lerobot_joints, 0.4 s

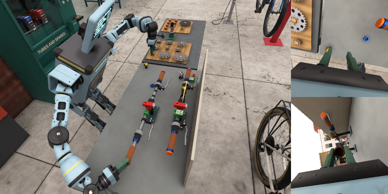R joints 90 69 -89 45 13 86 -24, 548 -527 128, 52 85 0, -1 0 -100, 30. L joints 153 71 -111 114 -75 96 42, 431 377 221, 0 -1 -100, 1 -100 1, 46. Torso joints 389. Base. Camera 801 -831 987, -25 65 -72, 95 30 -6
{"right_j1.pos": 90.5, "right_j2.pos": 68.6, "right_j3.pos": -88.7, "right_j4.pos": 44.5, "right_j5.pos": 12.8, "right_j6.pos": 85.5, "right_j7.pos": -23.6, "right_grip.pos": 28, "left_j1.pos": 153.0, "left_j2.pos": 71.5, "left_j3.pos": -111.2, "left_j4.pos": 114.1, "left_j5.pos": -75.3, "left_j6.pos": 96.2, "left_j7.pos": 42.1, "left_grip.pos": 42, "t1.pos": 388.7, "forward.pos": 0.0, "left.pos": 0.0, "turn_left.pos": 0.0}

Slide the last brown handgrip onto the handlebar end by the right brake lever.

{"right_j1.pos": 90.6, "right_j2.pos": 68.0, "right_j3.pos": -88.5, "right_j4.pos": 44.3, "right_j5.pos": 12.7, "right_j6.pos": 85.9, "right_j7.pos": -23.3, "right_grip.pos": 0, "left_j1.pos": 153.0, "left_j2.pos": 71.4, "left_j3.pos": -111.2, "left_j4.pos": 114.1, "left_j5.pos": -75.3, "left_j6.pos": 96.2, "left_j7.pos": 42.2, "left_grip.pos": 42, "t1.pos": 388.8, "forward.pos": -0.1, "left.pos": 0.1, "turn_left.pos": 0.0}
